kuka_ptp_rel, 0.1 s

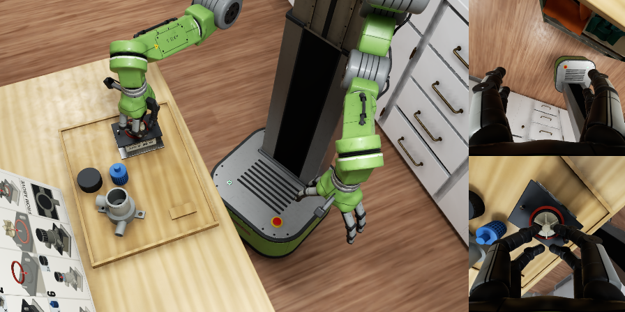R joints -4 -19 67 57 131 133 -60, 480 -170 96, 0 0 -100, -97 -25 0, 20, tips 18 -18 146, 18 18 146, -18 11 144, -18 -11 144. L joints 27 -39 78 76 64 -152 127, 365 342 147, 0 0 -100, 0 -100 0, 126, tips 18 74 147, 18 -74 147, -18 -74 147, -18 74 147. Torso joints 799. Base. Camera 889 462 1114, -42 -33 -84, -68 73 5

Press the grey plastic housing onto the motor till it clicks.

R: PTP_REL {A1 -0.34, A2 0.61, A3 1.07, A4 -1.39, A5 -0.37, A6 0.55, A7 -1.92}
R: GRIP(39.9)
R: SET_thumb({thumb_x 0.0, thumb_y -6.0, thumb_z 0.5})
R: SET_index({index_x 0.0, index_y 5.8, index_z 0.5})
R: SET_middle({middle_x 0.0, middle_y 6.7, middle_z 0.9})
R: SET_ring({ring_x 0.0, ring_y -7.0, ring_z 0.9})
L: PTP_REL {A1 0.02, A2 0.52, A3 -1.28, A4 0.61, A5 -0.32, A6 0.39, A7 -0.34}
SET_torso({t1 3.5})
